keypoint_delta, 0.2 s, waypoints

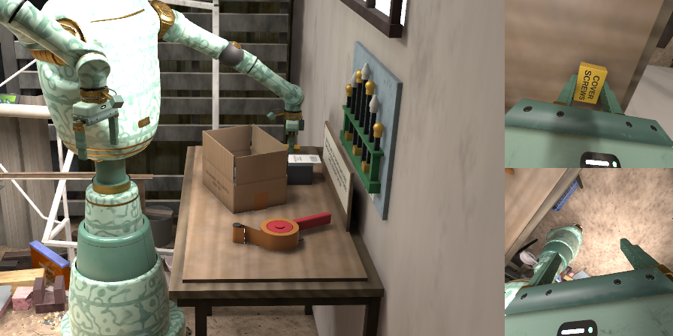R -368 554 1462, 1 100 -1, -44 0 -90, 110. L 170 859 2298, 0 100 -1, 7 0 100, 41. Base. Camera 1693, 1 38 92, 100 -2 0

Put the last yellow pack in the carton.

R499500500500499501500501501 L479430460502500496502500504 B500500500
